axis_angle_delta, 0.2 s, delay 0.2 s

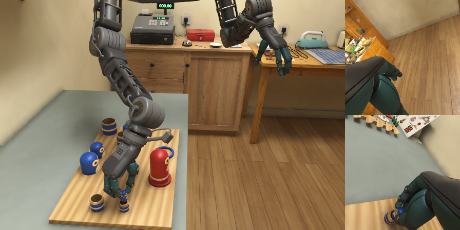R 582 -467 881, -1 1 -100, 22 -97 -1, 10, tips 15 33 124, 24 56 126, 7 58 125, -10 42 56. L 490 146 1104, 0 0 -100, -100 0 0, 96, tips 15 12 123, 21 -106 124, 4 -106 125, -13 -107 122. Base. Camera 1117 -647 1405, -75 47 -47, 52 85 1

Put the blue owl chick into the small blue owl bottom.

right position: 0.1 -0.2 -0.9; rotation: -0.87 0.49 0.00 2.5; gripper: 0.0; thumb: 0.2 1.4 -0.5; index: -0.2 -0.8 -0.3; middle: 0.0 -0.7 -0.3; ring: 0.0 0.0 0.0
left position: 0.0 0.0 0.0
base: 0.0 0.0 0.0
